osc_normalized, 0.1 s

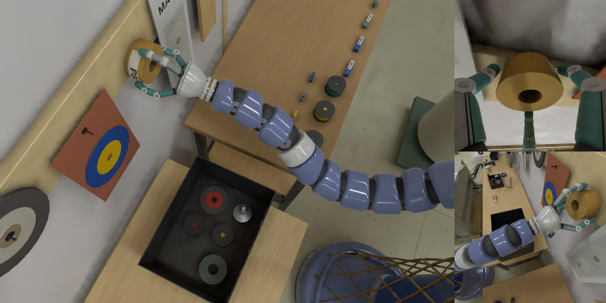R 1035 -147 594, 97 11 22, -16 95 26, 106, tips 0 -63 147, 52 28 147, -53 27 147. Camera 644 225 1284, 15 -33 -93, -90 -43 1

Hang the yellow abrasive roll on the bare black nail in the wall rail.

[0.000, 0.000, 0.000, 0.000, 0.000, 0.000, -0.70, 0.000, 0.011, 0.000, -0.008, -0.003, 0.001, 0.007, 0.000, 0.001]
